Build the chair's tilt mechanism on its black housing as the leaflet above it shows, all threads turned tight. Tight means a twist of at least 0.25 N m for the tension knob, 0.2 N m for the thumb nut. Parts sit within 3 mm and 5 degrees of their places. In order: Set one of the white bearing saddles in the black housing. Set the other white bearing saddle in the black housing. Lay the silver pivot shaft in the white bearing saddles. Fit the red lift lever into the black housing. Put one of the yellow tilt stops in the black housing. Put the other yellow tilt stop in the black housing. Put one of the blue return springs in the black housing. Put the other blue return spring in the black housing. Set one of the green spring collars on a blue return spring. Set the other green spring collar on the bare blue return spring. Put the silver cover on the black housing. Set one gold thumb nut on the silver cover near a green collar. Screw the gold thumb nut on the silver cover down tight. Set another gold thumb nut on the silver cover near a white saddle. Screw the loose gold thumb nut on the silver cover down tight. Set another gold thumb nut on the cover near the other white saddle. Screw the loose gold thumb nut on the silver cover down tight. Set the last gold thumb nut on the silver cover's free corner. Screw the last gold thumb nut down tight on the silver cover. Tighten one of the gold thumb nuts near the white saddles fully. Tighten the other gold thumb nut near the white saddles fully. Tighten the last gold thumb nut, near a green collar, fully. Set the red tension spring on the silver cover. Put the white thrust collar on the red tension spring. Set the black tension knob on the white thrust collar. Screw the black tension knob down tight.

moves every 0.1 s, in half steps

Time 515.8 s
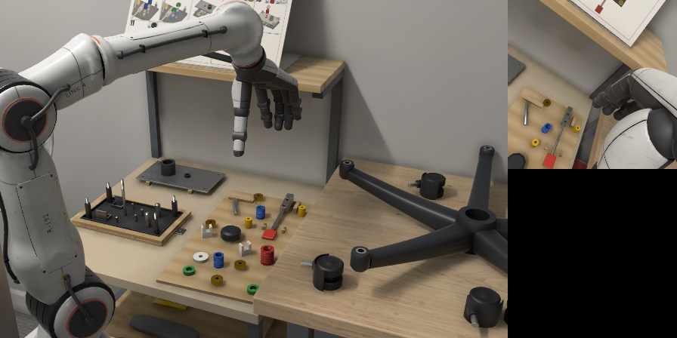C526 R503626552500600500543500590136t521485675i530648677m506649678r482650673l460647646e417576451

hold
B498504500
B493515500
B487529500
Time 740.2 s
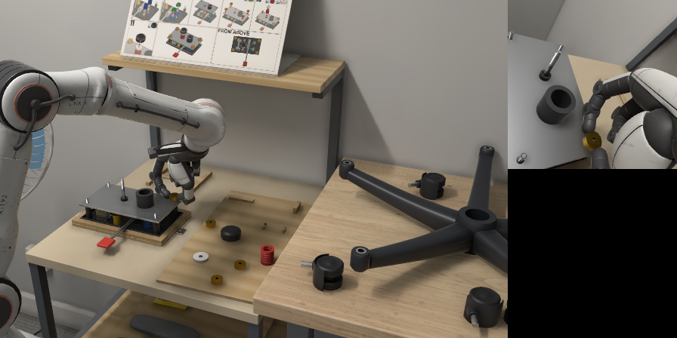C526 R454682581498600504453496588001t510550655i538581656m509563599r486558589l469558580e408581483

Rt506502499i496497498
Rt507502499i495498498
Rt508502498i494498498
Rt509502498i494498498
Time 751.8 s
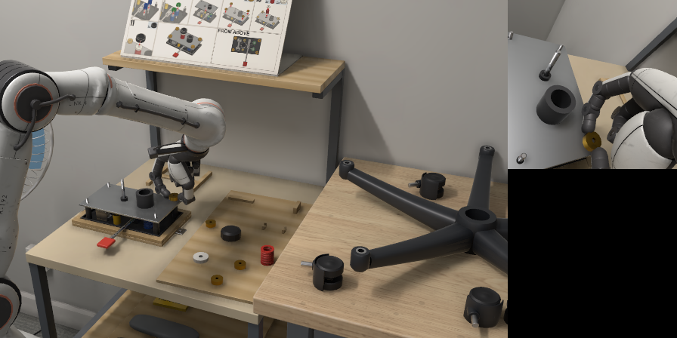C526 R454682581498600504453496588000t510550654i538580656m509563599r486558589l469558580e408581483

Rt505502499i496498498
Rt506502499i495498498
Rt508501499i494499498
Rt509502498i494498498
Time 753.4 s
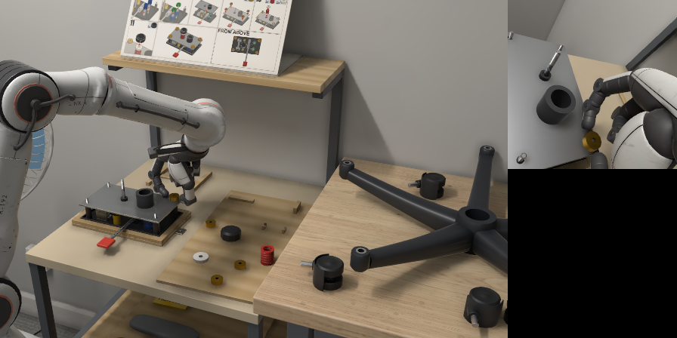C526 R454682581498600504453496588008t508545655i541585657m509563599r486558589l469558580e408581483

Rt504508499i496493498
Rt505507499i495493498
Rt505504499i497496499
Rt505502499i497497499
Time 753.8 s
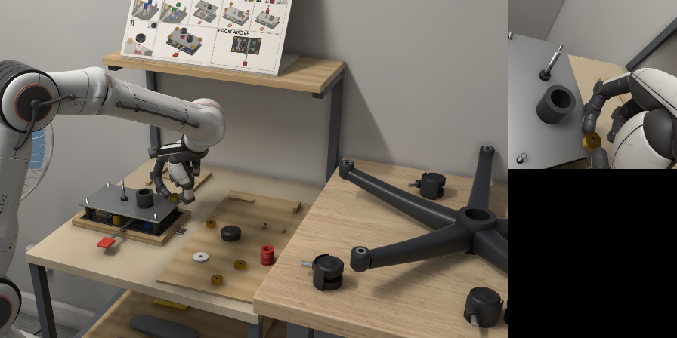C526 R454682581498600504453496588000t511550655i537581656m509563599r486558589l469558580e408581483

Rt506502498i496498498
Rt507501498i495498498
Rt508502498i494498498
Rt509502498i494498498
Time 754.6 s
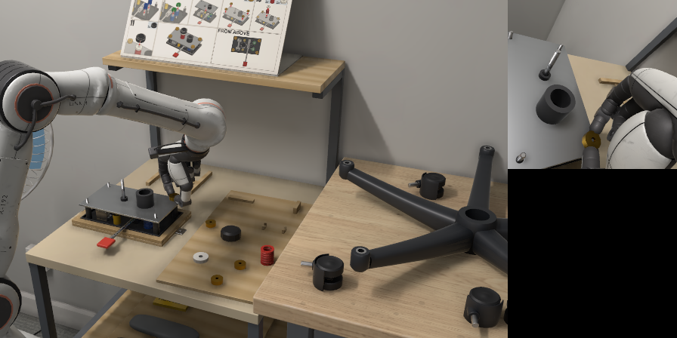C526 R454682581498600504453496588008t523544654i526585656m509563599r486558589l469558580e408581483

Rt501495500i499506500
Rt499495500i501505500
Rt494498500i506502500
Rt488502500i511498500
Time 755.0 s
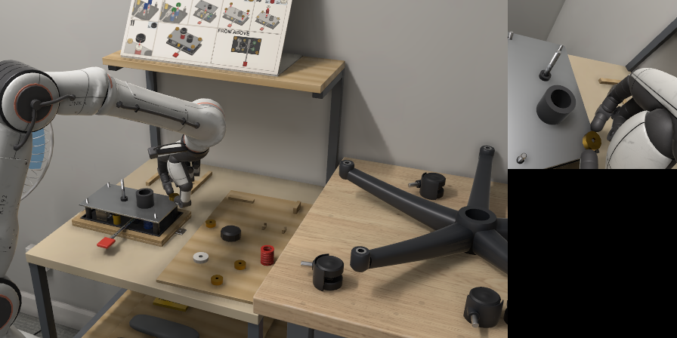C526 R454682581498600504453496588016t522540654i528591656m509563599r486558589l469558580e408581483

Rt486505500i513495500
Rt490506500i510494500
Rt496506500i503494499
Rt502507500i497493499
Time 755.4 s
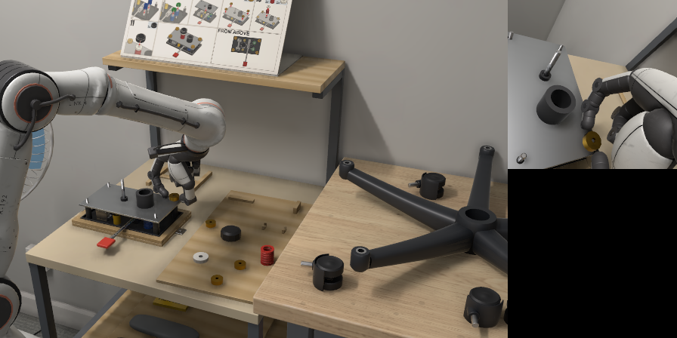C526 R454682581498600504453496588006t508546654i541584656m509563599r486558589l469558580e408581483

Rt505508499i495493498
Rt506505499
Ri497497499
Rt506502499i497498499
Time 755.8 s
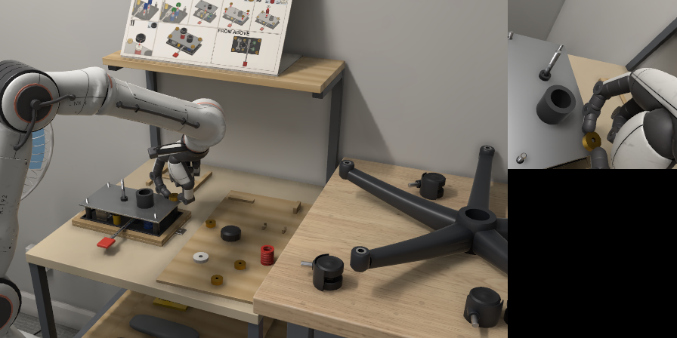C526 R454682581498600504453496588001t511550655i537581656m509563599r486558589l469558580e408581483

Rt507501498i496498498
Rt508501498i495498498
Rt509502498i494498498
Rt509503498i494498498
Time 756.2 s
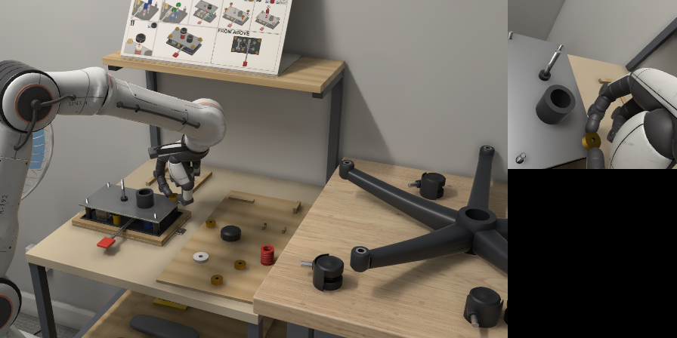C526 R454682581498600504453496588006t517546654i532584656m509563599r486558589l469558580e408581483

Rt508504498i494497498
Rt507504498
Rt504498500i498502500
Rt502496500i499505500
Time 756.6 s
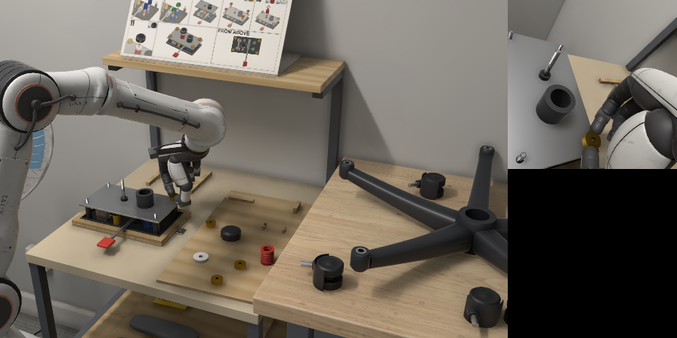C526 R454682581498600504453496588009t524544654i525586656m509563599r486558589l469558580e408581483

Rt500495500i500505500
Rt496497500i504503500
Rt490500500i509500500
Rt486504500i513496500
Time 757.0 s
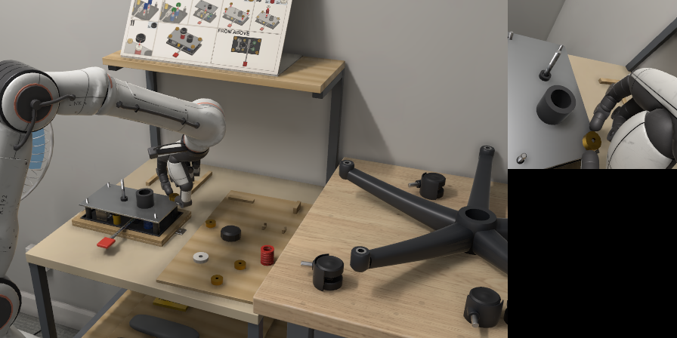C526 R454682581498600504453496588016t519540654i530590656m509563599r486558589l469558580e408581483

Rt488506500i512494500
Rt494506500i506494500
Rt500507500i499494499
Rt504508499i495493498
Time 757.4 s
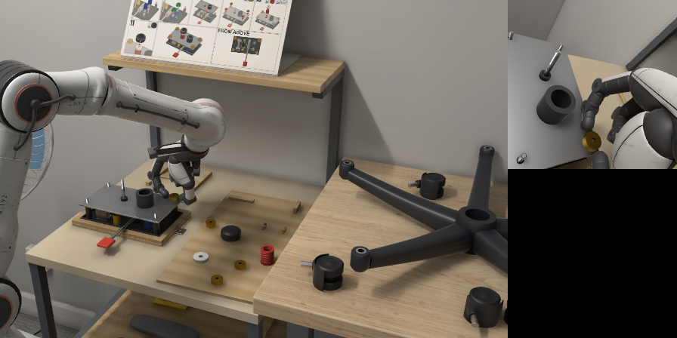C526 R454682581498600504453496588004t508547655i540583656m509563599r486558589l469558580e408581483

Rt506506499i496494498
Ri497496499
Rt505502499i497497499
Rt506502499i495498499
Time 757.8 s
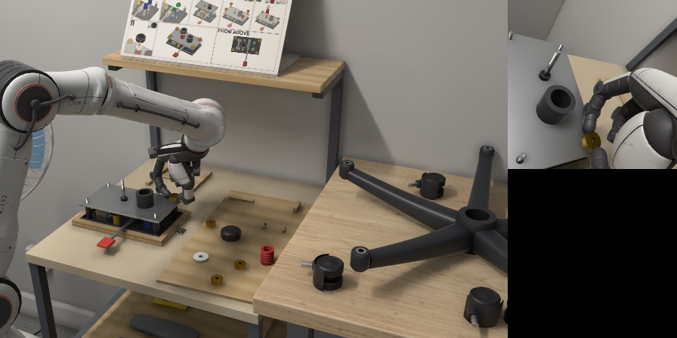C526 R454682581498600504453496588001t511550655i537581656m509563599r486558589l469558580e408581483

Rt508501498i495498498
Rt509502498i494498498
Rt509502498i494498498
Rt509503498i495497498
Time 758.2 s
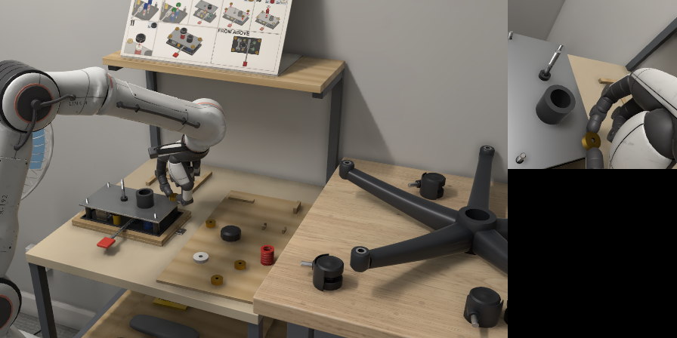C526 R454682581498600504453496588007t518546655i530584657m509563599r486558589l469558580e408581483

Rt508504498i496497498
Rt505505498i498496498
Rt502502499i499499499
Rt501497500i500503500
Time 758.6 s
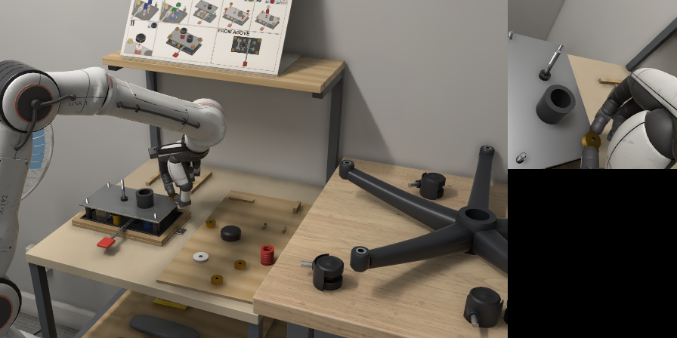C526 R454682581498600504453496588009t523544654i525586656m509563599r486558589l469558580e408581483

Rt501495500i500506500
hold
hold
hold
hold
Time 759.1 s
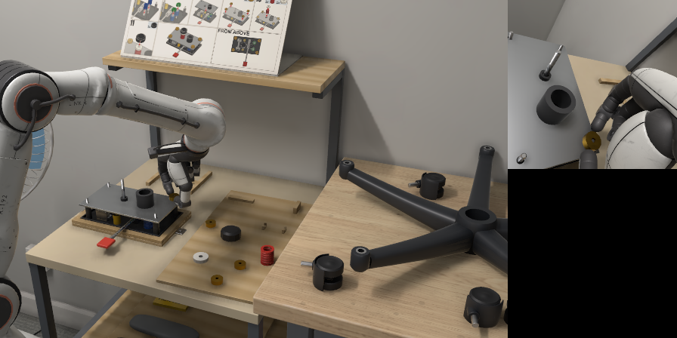C526 R454682581498600504453496588017t524539654i525591656m509563599r486558589l469558580e408581483

hold
Rt500501500i499501500m500499504r500499502l500499501
Rm499499506r500500503l501498504
Rt500503500i499500500r500499504l501498504
Rt500506500i500495500
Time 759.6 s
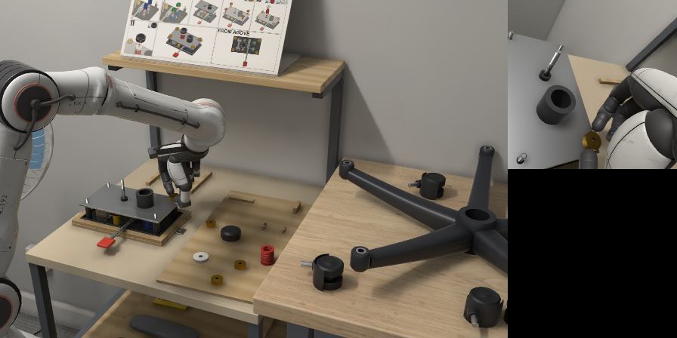C526 R454682581498600504453496588014t524541654i524592657m509561605r486557593l470556584e408581483

hold
Ri500495500
Rt500497500i501495500
Ri501495500
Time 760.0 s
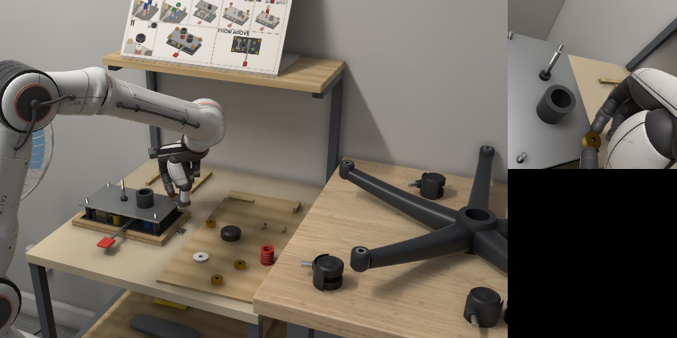C526 R454682581498600504453496588010t524543655i525587657m509561605r486557593l470556585e408581483

Ri500498500
Rt500503499i500498498l500500499
Rt501506498i501496497m500500496r500501496l501500496
Rm500500495r500500496l501501496
Rt501505499i501495498r500500496l501501496
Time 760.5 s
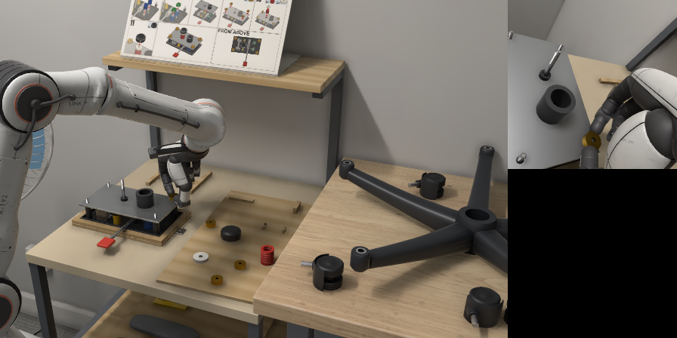C526 R454682581498600504453496588008t524544654i526585656m509562600r486557590l470556581e408581483

Rm500500496r500500496l501501496
Rt500504499m500500496r500501496
Rm501500496r500501496l500501497
Rm501500496r500501496l500501497
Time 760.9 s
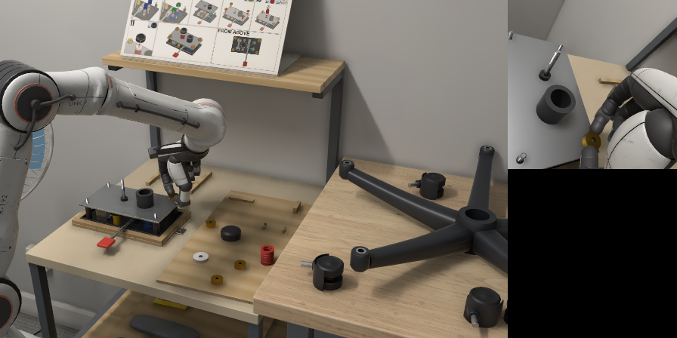C526 R454682581498600504453496588008t524544654i526585656m509562596r486558585l470558576e408581483

Rm500500496r499501496l500501497
Rm500500496r499501496l500501497
Rm500501497r500501497
hold
Rm500502498r500502499l500501499
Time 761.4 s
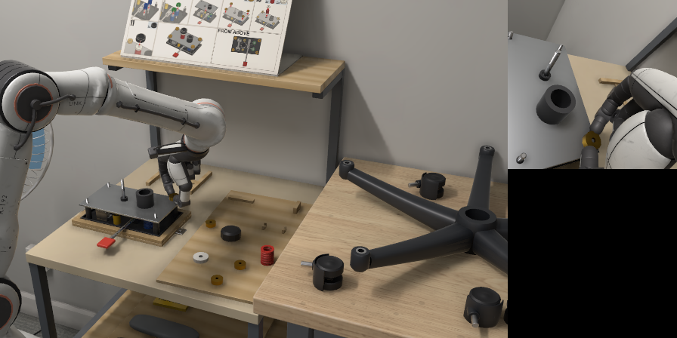C526 R454682581498600504453496588009t524544654i526585656m509563590r486559580l469559573e408581483

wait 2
Ri501496499m500500501r500499501l500500501
Rt500497500i500503500m500499503r500499502l500499502
Rt499495500i500505500m500499504r500499503l501499503
Rt496496500i504504500m500499504r500499503l501499503
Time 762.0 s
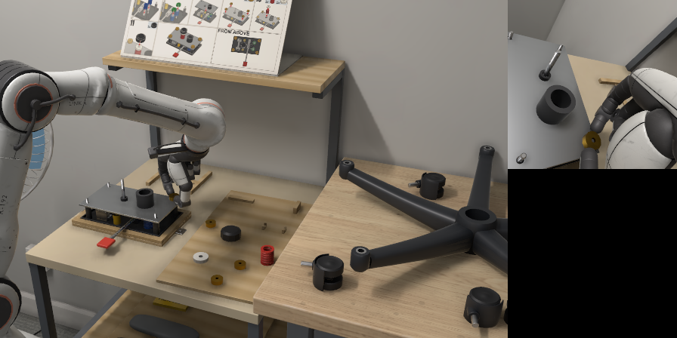C526 R454682581498600504453496588014t524541654i526589657m509563593r486559582l469559575e408581483

Rt490500500i509500500m500500503r500499503
Rt487505500i513495500m500500503r500500503l501500502
Rt488506500i511494500
Rt495506499i505494499m500500502r500500502l500500502
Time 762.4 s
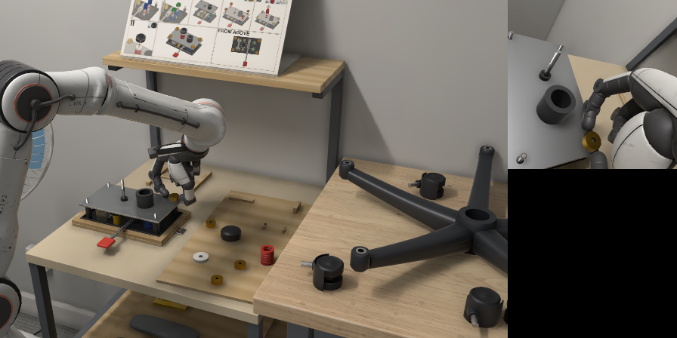C526 R454682581498600504453496588007t509545654i541584657m509563596r486559586l469559577e408581483

Rt501507499i499494498m500500502
Rt505508499i495493498
Rt506506500i496494499r500500501
Rt505504500i497496499m500500501
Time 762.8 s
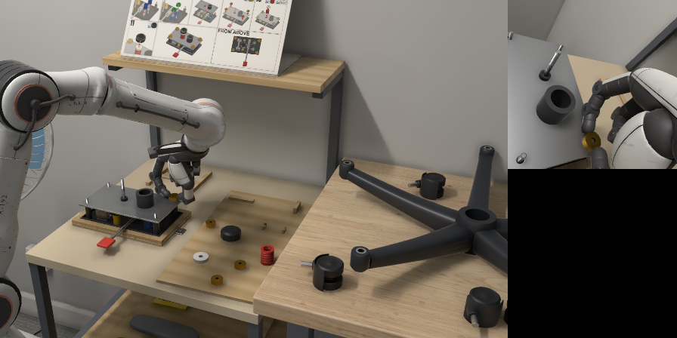C526 R454682581498600504453496588000t511550654i538580656m509563598r486558587l469559578e408581483

Rt505503499i496497498l501499501
Rt507502498i495497498r500500501
Rt509502498i494498498
Rt510502498i494498498
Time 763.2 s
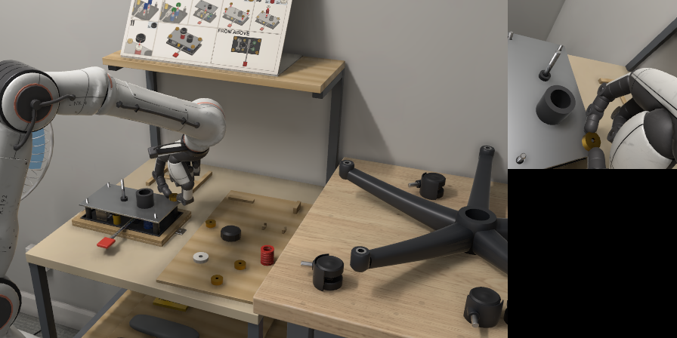C526 R454682581498600504453496588005t516547654i533583657m509563599r486558588l470558579e408581483

Rt510503498i494497497m500500501
Rt509504498i494496498
Rt508505498
Rt505500500i498500500
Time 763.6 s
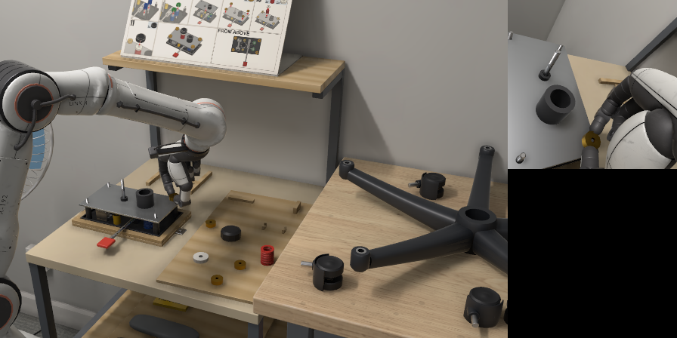C526 R454682581498600504453496588009t524544655i525585657m509563600r486558588l470558579e408581483

Rt503497500i499503500
Rt501496500i499505500
Rt498496499i501504499
Rt491499500i507501500
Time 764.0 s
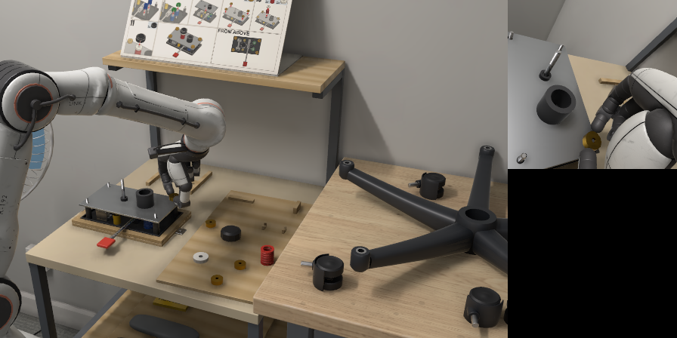C526 R454682581498600504453496588015t524540654i526590656m509563600r486558588l470558579e408581483

Rt486503500i513497500
Rt485506500i513494500
Rt491507500i508494500
Rt498507500i501493499
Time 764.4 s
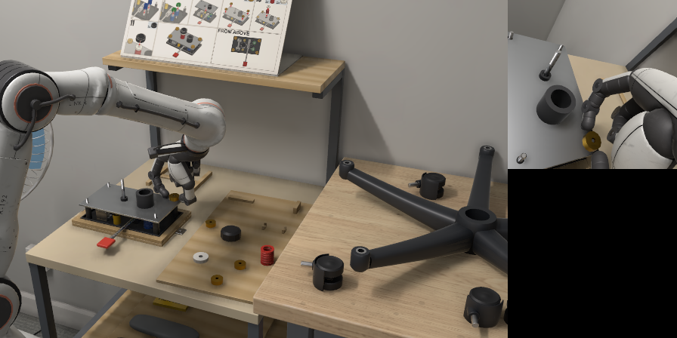C526 R454682581498600504453496588005t508547654i541584657m509563600r486558588l470558579e408581483

Rt504507499i497493498
Rt506507499i496493498r500500501
Rt505504499
Rt505503499i496497498
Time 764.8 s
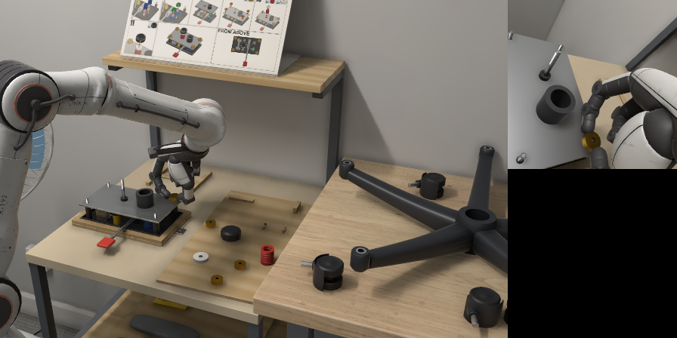C526 R454682581498600504453496588000t511550655i538580656m509563600r486558589l470557579e408581483

Rt506502498i495497498
Rt508502498i494498498
Rt510502498i494498498
Rt510503498i494497497
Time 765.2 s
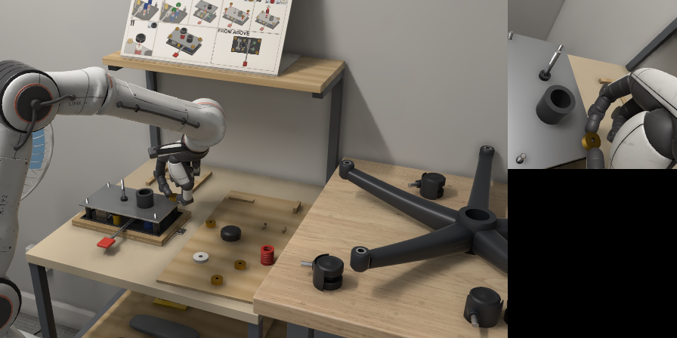C526 R454682581498600504453496588006t517546655i532584657m509563600r486558589l470557579e408581483

Rt510504498i494496498
Rt509505498
Ri498495498
Rt504499499i499502499
